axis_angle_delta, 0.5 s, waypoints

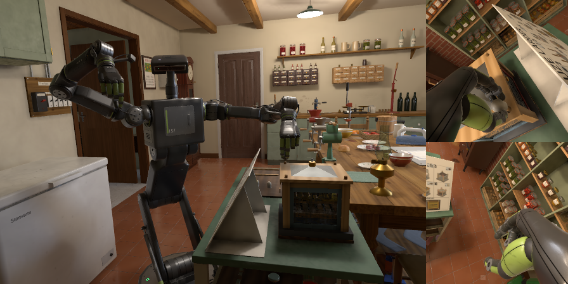R 375 -358 487, 0 0 -100, 100 0 0, 22, tips 15 21 124, 15 72 125, 6 43 74, -10 40 66, -21 39 60. L 590 232 255, -1 0 -100, -72 69 1, 15, tips 15 -30 124, 24 -60 125, 6 -61 125, -10 -43 56, -22 -42 51. Base. Camera 1416 -597 514, -85 50 -17, 52 85 -4

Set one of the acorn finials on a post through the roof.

right position: 0.0 0.0 0.0; rotation: 0.09 -0.99 -0.05 0.1; gripper: 2.2; thumb: 0.0 0.0 0.0; index: 0.0 0.0 0.0; middle: 0.0 0.0 0.0; ring: 0.0 0.0 0.0; little: 0.0 0.0 0.0
left position: -0.1 -0.1 -2.0; rotation: -0.48 0.88 0.00 1.8; gripper: 0.1; thumb: -0.1 -0.7 -0.2; index: 0.0 0.1 0.0; middle: 0.0 0.5 -0.2; ring: 0.0 0.0 0.0; little: 0.1 0.1 0.1
